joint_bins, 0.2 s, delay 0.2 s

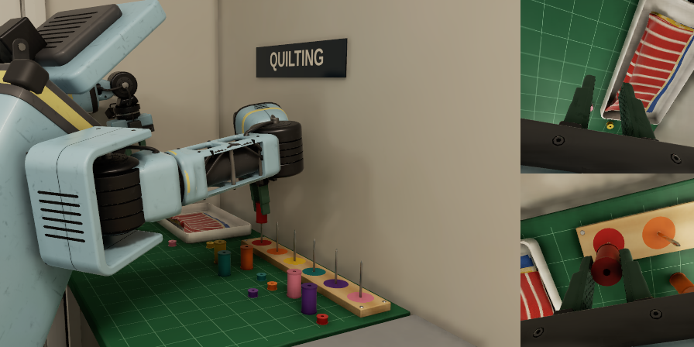R joints 132 27 -93 68 87 -91 77, 669 -221 105, 11 -9 -99, -60 -80 1, 28. L joints 142 21 -94 61 -78 89 -82, 672 149 196, 15 -9 -98, 83 -54 17, 28. Torso joints 279. Base. Camera -527 -767 418, 90 41 -17, 42 -91 0

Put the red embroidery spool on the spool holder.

124 128 128 129 126 131 129 57 128 128 128 128 128 128 128 64 128 128 128 128
